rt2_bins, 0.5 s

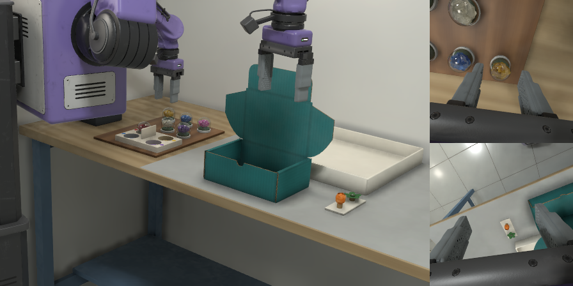R 378 -342 304, 0 0 -100, 0 100 0, 94. L 615 404 91, 0 0 -100, -25 97 1, 52. Base. Camera -554 -1283 614, 60 74 -31, 78 -62 5

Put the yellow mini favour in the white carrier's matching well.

0 128 128 128 128 128 128 0 137 130 94 128 128 128 114 128 128 128
